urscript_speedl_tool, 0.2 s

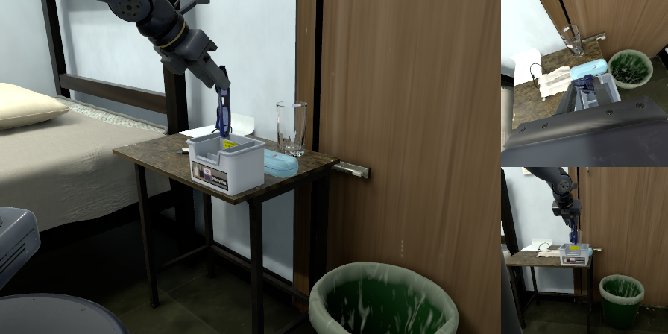R -69 129 861, 52 71 48, 68 -1 -73, 34. Camera 857, -1 33 94, 100 2 0

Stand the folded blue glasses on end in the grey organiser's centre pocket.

speedl(in_tool([-0.060, -0.009, 0.084, 0.00, 0.00, 0.00]), a=5)
rq_move(186)
